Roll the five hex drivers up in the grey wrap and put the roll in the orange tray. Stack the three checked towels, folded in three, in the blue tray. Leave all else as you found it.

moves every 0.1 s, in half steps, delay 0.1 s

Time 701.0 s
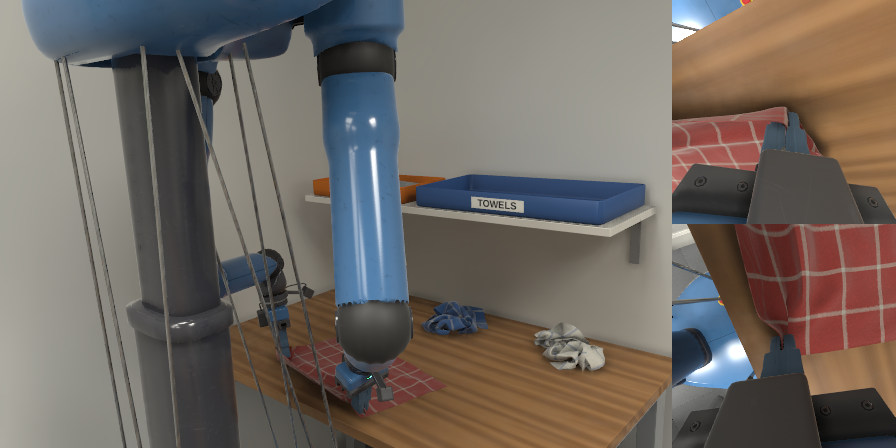C511 R507647522493591540582483554002e512564424 L463646588508599494472508596005e425571522

R492502493 L491500496490474512500
R492504493498500502500 L491500496490476512500
R492504493 L490502494492476512500
R490504494 L492502493492476512500
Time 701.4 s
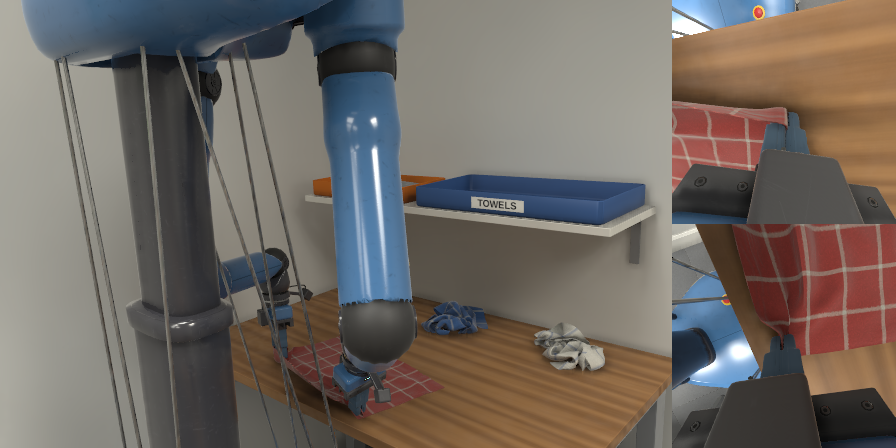C511 R506647521492591540583484554002e513563424 L461647587501599488455511589005e426572524

R490504492496500501500 L493500495490474512500
R492506492497500503500 L491500496490474512500
R492506493 L490500494492476512500
R492506493 L493498495494482510500
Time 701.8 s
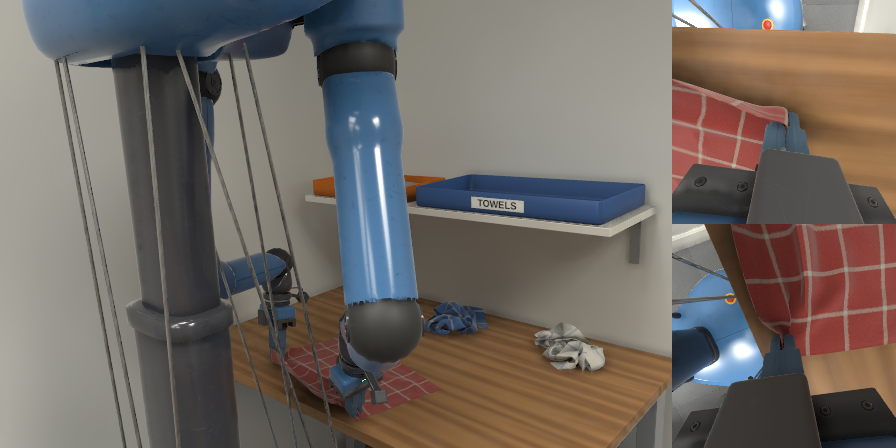C511 R504647520491592539583485554002e515563423 L460647586495598481438511577005e427573527

L495500497495488507500
R497506497 L498500498497492505500
hold
hold
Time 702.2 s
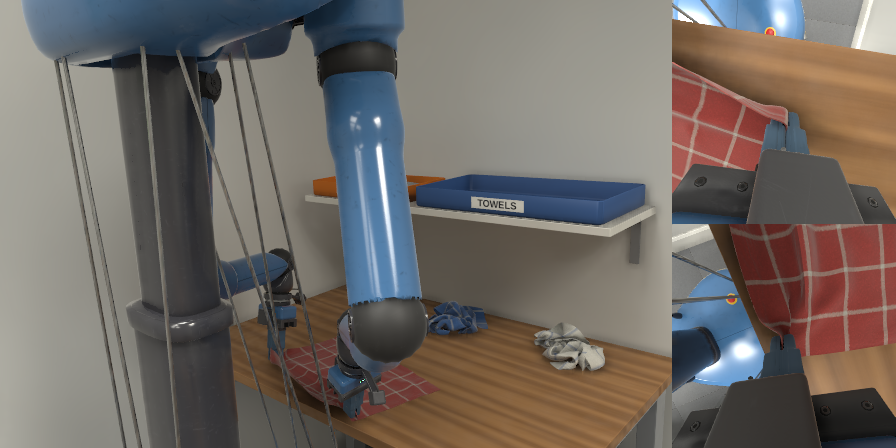C511 R503647520491592539583485554002e516563423 L459647586492597478431510571005e428573529

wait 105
R499504496498500500513 L500500500500500500510
R499502496498500500523 L500500500500500500520
R503500495 L495500503
R507496492 L488500511
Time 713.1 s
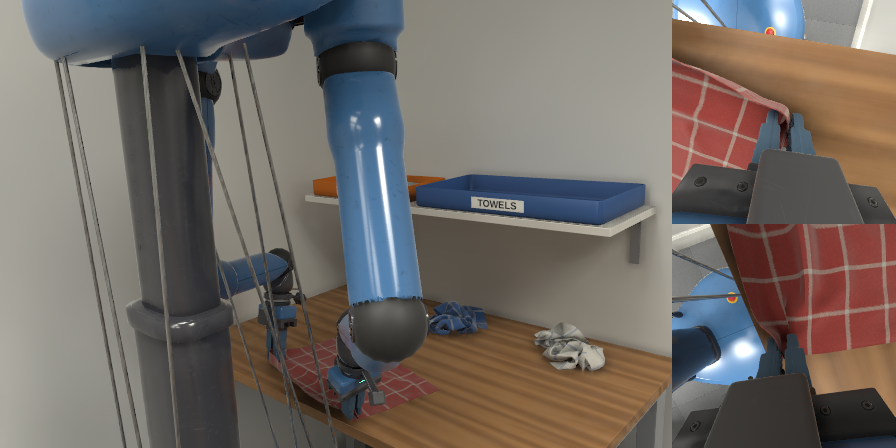C511 R503647519491592539583485554016e516563423 L459647586492597478431510572021e428573529

R515492484 L478502523
R522492479 L468504532
R524492478 L467502534
R525490482500500500503 L474500530500500500503
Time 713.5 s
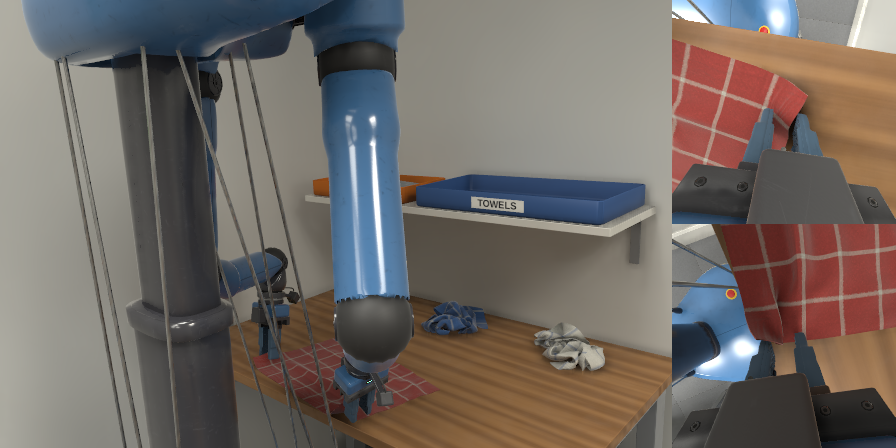C511 R507646515491592538583486554025e512561420 L453648591492597478431511571025e430573531

R526486488 L482490529
R527480494500500500504 L490482527500500500504
R529474502 L496472529
R533470509500500500505 L500464529
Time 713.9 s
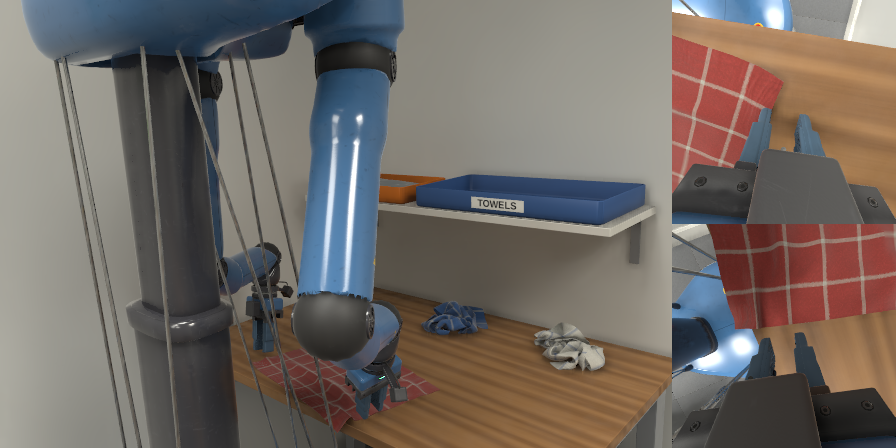C511 R513642513490592539583486554029e500559418 L450645598493597478431511571029e432574534

R529472510 L505468521
R520480508 L505476515
R510490506 L504486507
R502496502
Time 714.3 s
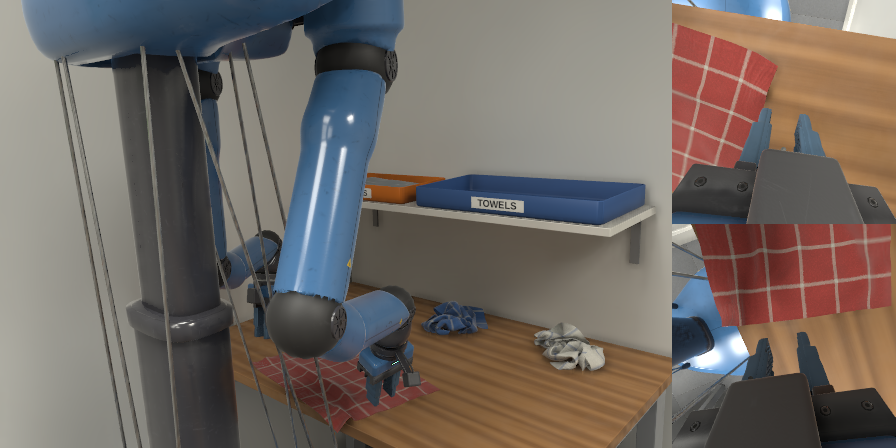C511 R518637515490592539583486554030e491560423 L451638602492597478431511571029e433574538

hold
hold
R502500502500496498500 L502498500502508500500
R505498503498492498500 L503496497502518498503
